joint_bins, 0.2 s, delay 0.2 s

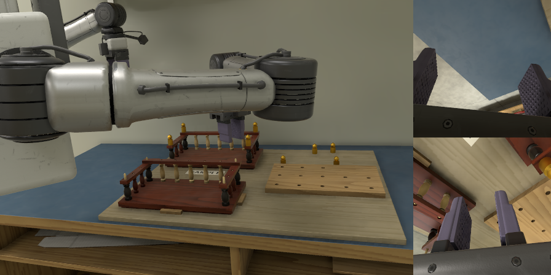R joints 85 15 -86 96 86 -93 -20, 490 17 128, -1 0 -100, 98 19 -1, 30. L joints 153 85 -127 129 110 -106 46, 321 404 293, 0 0 -100, 0 -100 0, 94. Torso joints 262. Base. Camera 24 -777 379, 43 86 -26, 88 -46 -8

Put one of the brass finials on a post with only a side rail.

132 124 126 108 132 130 141 82 129 127 129 127 130 127 128 255 124 128 128 128
